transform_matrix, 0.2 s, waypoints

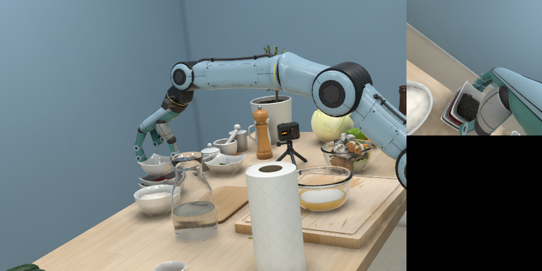R 187 -885 100, 1 1 -100, 4 -100 -1, 84, tips 18 4 148, 28 106 149, 8 106 149, -12 51 67, -26 50 60. Camera 1554 125 557, -82 -52 -23, -50 86 -12
matrix: 0.999 0.040 0.005 0.187 0.040 -0.999 0.009 -0.885 0.006 -0.008 -1.000 0.100; gripper: 0.084; thumb: 0.018 0.004 0.148; index: 0.028 0.106 0.149; middle: 0.008 0.106 0.149; ring: -0.012 0.051 0.067; little: -0.026 0.050 0.060

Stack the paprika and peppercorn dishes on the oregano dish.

matrix: 0.999 0.039 0.007 0.187 0.039 -0.999 0.005 -0.885 0.007 -0.005 -1.000 0.097; gripper: 0.069; thumb: 0.019 0.021 0.148; index: 0.027 0.097 0.149; middle: 0.008 0.097 0.148; little: -0.025 0.049 0.061
